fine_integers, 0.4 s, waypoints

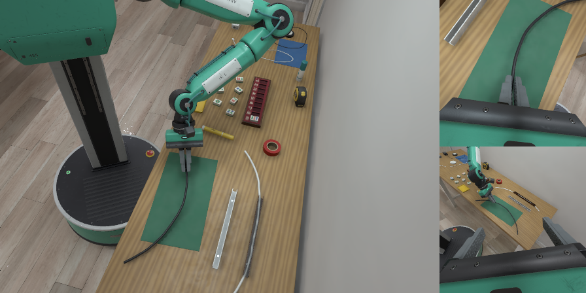R 577 -158 1225, -2 85 -53, 94 19 28, 110. L 428 267 847, 54 -11 -84, -24 -97 -3, 5. Camera 978 116 1695, -56 26 -79, 34 94 8
57706,-15788,122464,-13330,-19194,-10517,11000,42812,26714,84658,29441,-3714,8830,548

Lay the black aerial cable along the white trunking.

57789,-15816,122417,-13326,-19192,-10522,11000,57135,27765,87627,31207,-6377,8132,37
